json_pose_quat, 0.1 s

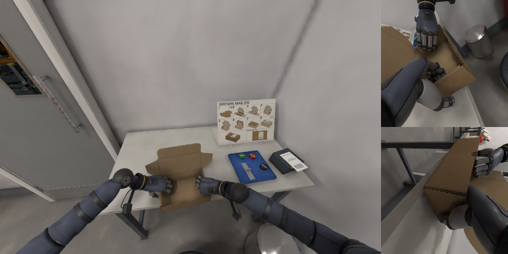R 452 -130 803, 74 -2 -67, -2 100 -6, 5, tips 12 39 124, 20 58 124, 4 60 124, -13 59 121, -28 61 109. L 416 84 813, 4 -10 -99, -7 99 -10, 45, tips 14 -17 124, 21 -77 126, 4 -78 126, -12 -77 122, -27 -79 109. Base. Camera 133 -12 1456, 76 -11 -64, -14 -99 0
{"right": {"position": [0.452, -0.130, 0.803], "rotation": [0.406, -0.022, 0.913, -0.022], "gripper": 0.005, "thumb": [0.012, 0.039, 0.124], "index": [0.020, 0.058, 0.124], "middle": [0.004, 0.060, 0.124], "ring": [-0.013, 0.059, 0.121], "little": [-0.028, 0.061, 0.109]}, "left": {"position": [0.416, 0.084, 0.813], "rotation": [0.019, -0.034, 0.998, -0.049], "gripper": 0.045, "thumb": [0.014, -0.017, 0.124], "index": [0.021, -0.077, 0.126], "middle": [0.004, -0.078, 0.126], "ring": [-0.012, -0.077, 0.122], "little": [-0.027, -0.079, 0.109]}, "base": [0.000, 0.000, 0.000]}

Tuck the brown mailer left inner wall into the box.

{"right": {"position": [0.453, -0.131, 0.797], "rotation": [0.407, -0.023, 0.913, -0.025], "gripper": 0.000, "thumb": [0.016, 0.054, 0.119], "index": [0.020, 0.050, 0.121], "middle": [0.004, 0.059, 0.124], "little": [-0.027, 0.060, 0.109]}, "left": {"position": [0.422, 0.088, 0.811], "rotation": [0.089, -0.035, 0.995, -0.025], "gripper": 0.044, "thumb": [0.015, -0.017, 0.124], "index": [0.021, -0.076, 0.126], "middle": [0.004, -0.076, 0.126], "ring": [-0.012, -0.076, 0.122]}}
